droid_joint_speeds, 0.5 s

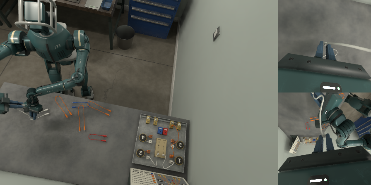R joints 109 32 -87 59 134 -95 115, 541 -134 1158, -12 61 -78, -98 -20 0, 11. L joints 85 -4 -88 73 56 -70 57, 556 -149 941, 52 -24 -82, -42 -91 0, 11. Torso joints 355. Base. Camera 967 406 2203, -39 17 -91, 13 98 12

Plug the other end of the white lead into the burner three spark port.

[0.02, -0.23, -0.05, -0.34, -0.20, -0.43, -0.61, 1.00, 0.03, 0.11, 0.00, 0.10, -0.01, -0.04, 0.08, 1.00, -0.002, 0.000, 0.000, 0.000]
